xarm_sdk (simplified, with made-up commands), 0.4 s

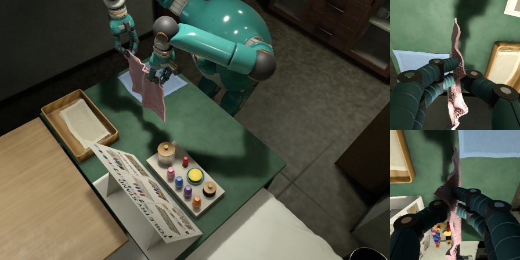R 489 -74 312, 0 19 -98, -100 1 0, 0, tips 0 -7 146, 12 4 147, -12 4 147. L 493 111 312, 0 -19 -98, 100 -2 1, 0, tips 0 9 146, 12 -3 146, -12 -4 147. Base. Camera 942 719 1057, -43 -40 -81, -73 68 5
right.set_servo_cartesian([489.2, -74.0, 311.8, 179.9, 11.0, -90.4])
right.set_gripper_position(0)
right.move_thumb(0.0, -7.5, 146.2)
right.move_index(11.5, 3.6, 147.2)
right.move_middle(-11.5, 3.9, 147.3)
left.set_servo_cartesian([492.9, 111.3, 311.8, 179.7, 11.0, 88.6])
left.set_gripper_position(0)
left.move_thumb(0.0, 9.1, 145.9)
left.move_index(11.5, -3.0, 146.0)
left.move_middle(-11.5, -4.1, 147.3)
base.move(0.0, 0.0, 0.0)

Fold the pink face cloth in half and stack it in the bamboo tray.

right.set_servo_cartesian([490.1, -76.8, 311.8, 180.2, 10.5, -90.4])
right.set_gripper_position(1)
right.move_thumb(0.0, 16.1, 133.5)
right.move_index(11.5, -14.7, 137.7)
right.move_middle(-11.5, -14.6, 137.7)
left.set_servo_cartesian([494.1, 113.3, 311.9, 179.5, 10.2, 88.6])
left.move_thumb(0.0, -13.9, 132.9)
left.move_index(11.5, 13.0, 137.7)
left.move_middle(-11.5, 15.3, 137.3)
